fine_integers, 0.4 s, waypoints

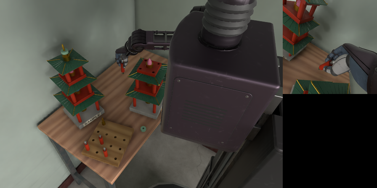R 408 -373 1066, 3 0 -100, 89 -45 3, 10, tips 13 28 104, 20 50 105, 5 51 105, -8 35 47, -18 36 43. Base. Camera 69 319 1703, 23 -64 -74, -94 -33 0
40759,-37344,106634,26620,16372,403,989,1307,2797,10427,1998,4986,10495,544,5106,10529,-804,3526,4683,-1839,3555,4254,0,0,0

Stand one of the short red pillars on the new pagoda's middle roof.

35634,-42868,112544,27636,14336,249,0,1403,3882,10107,1906,4531,10384,517,4537,10301,-815,3450,4745,-1814,3557,4247,4,-21,0
